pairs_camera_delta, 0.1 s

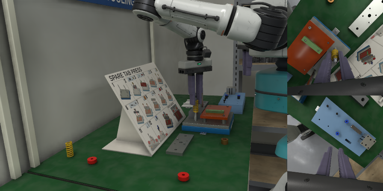R 516 -113 1257, 6 97 22, -8 -22 97, 18. L 209 23 1010, 6 97 22, -90 15 -42, 20. Base. Camera 370, -6 -97 -22

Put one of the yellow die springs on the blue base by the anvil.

R: position x=+0 y=+0 z=+0 | L: position x=+2 y=+28 z=+6 rotation rx=+0.2 ry=+0.0 rz=+0.0 grip=-20 | base forward=+0 left=+0 turn_left=+0.0
